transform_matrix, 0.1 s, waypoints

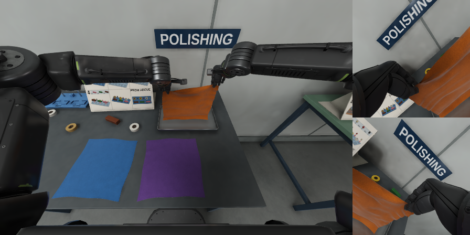R 600 -171 270, 18 0 -98, 98 0 18, 0, tips 12 31 105, 18 43 106, 3 41 106, -11 38 102, -23 40 91. L 598 38 237, 18 0 -98, -98 -1 -18, 1, tips 13 -29 105, 18 -43 106, 3 -42 106, -11 -39 103, -24 -40 92. Base. Head 0 48. Camera 133 -1 565, 67 0 -75, 0 -100 0
right matrix: -0.002 0.984 0.177 0.600 1.000 0.002 0.003 -0.171 0.003 0.177 -0.984 0.270; gripper: 0.000; thumb: 0.012 0.031 0.105; index: 0.018 0.043 0.106; middle: 0.003 0.041 0.106; ring: -0.011 0.038 0.102; little: -0.023 0.040 0.091
left matrix: 0.009 -0.984 0.176 0.598 -1.000 -0.009 0.000 0.038 0.001 -0.176 -0.984 0.237; gripper: 0.001; thumb: 0.013 -0.029 0.105; index: 0.018 -0.043 0.106; middle: 0.003 -0.042 0.106; ring: -0.011 -0.039 0.103; little: -0.024 -0.040 0.092
base: 0.000 0.000 0.000
head: -0.001 0.838

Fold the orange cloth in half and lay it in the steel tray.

right matrix: -0.003 0.984 0.181 0.585 1.000 0.003 0.002 -0.171 0.001 0.181 -0.984 0.262; thumb: 0.014 0.047 0.099; index: 0.017 0.035 0.103; middle: 0.004 0.035 0.103
left matrix: 0.009 -0.983 0.184 0.584 -1.000 -0.009 0.001 0.038 0.000 -0.184 -0.983 0.224; gripper: 0.000; thumb: 0.014 -0.043 0.100; index: 0.017 -0.035 0.103; middle: 0.004 -0.038 0.104; ring: -0.011 -0.039 0.102; little: -0.023 -0.040 0.092
base: 0.000 -0.001 0.000
head: -0.010 0.837
